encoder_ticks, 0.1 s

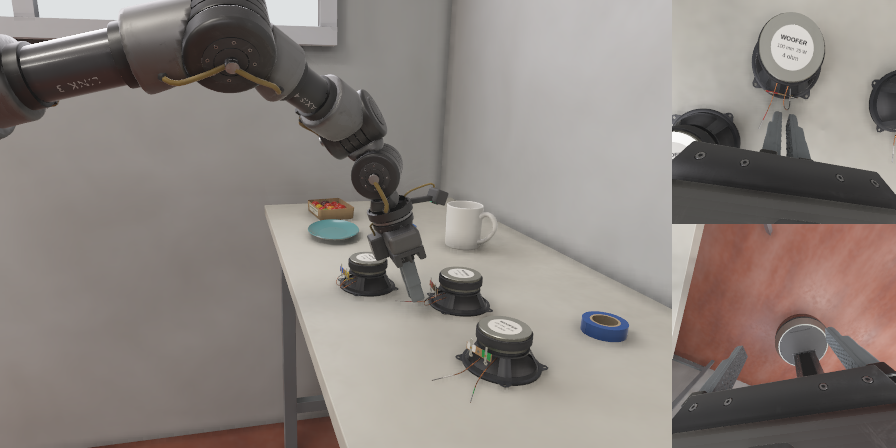R joints 135 -17 -129 74 -46 54 -172, 523 68 1065, 0 0 -100, 0 -100 0, 110. L joints 111 32 125 71 43 13 20, 492 748 871, 24 21 -95, 65 -76 0, 8. Torso joints 668. Camera 790 45 1192, -52 81 -27, 84 54 1
3579,1855,577,2895,1524,2663,91,110,3306,2407,3465,2853,2539,2195,2274,8,668

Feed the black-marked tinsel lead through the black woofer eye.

3579,1854,577,2894,1524,2664,91,110,3295,2420,3478,2821,2541,2223,2289,9,668
